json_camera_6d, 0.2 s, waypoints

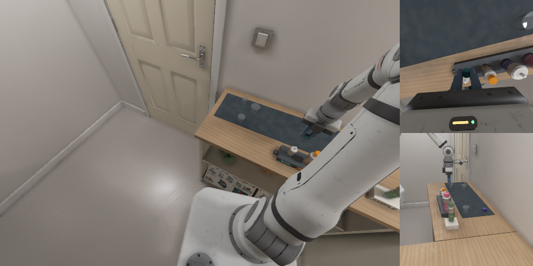R 456 10 683, 0 56 83, 80 50 -34, 17. Base. Camera 1569, 0 -56 -83
{"arm": {"position": [0.456, 0.010, 0.683], "rotation": [0.602, -0.663, 0.445, 0.798, 0.499, -0.337], "gripper": 0.017}, "base": [0.000, 0.000, 0.000]}

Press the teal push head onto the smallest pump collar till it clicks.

{"arm": {"position": [0.428, 0.027, 0.661], "rotation": [0.612, -0.654, 0.445, 0.791, 0.509, -0.340], "gripper": 0.008}, "base": [0.000, 0.000, -0.001]}
